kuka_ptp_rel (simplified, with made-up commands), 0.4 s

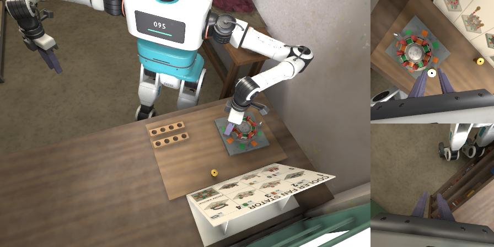R joints 103 81 -84 116 -80 106 -128, 359 -390 191, 0 0 -100, 28 96 0, 32. L joints 64 84 -60 123 -89 96 127, 343 376 103, -1 0 -100, 100 -4 -1, 36. Torso joints 312. Base. Camera 864 279 900, -51 -9 -85, -29 95 8

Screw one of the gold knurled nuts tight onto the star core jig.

L: PTP_REL {A1 -0.58, A2 0.20, A3 0.56, A4 0.11, A5 0.03, A6 -0.30, A7 18.73}
L: GRIP(0.2)
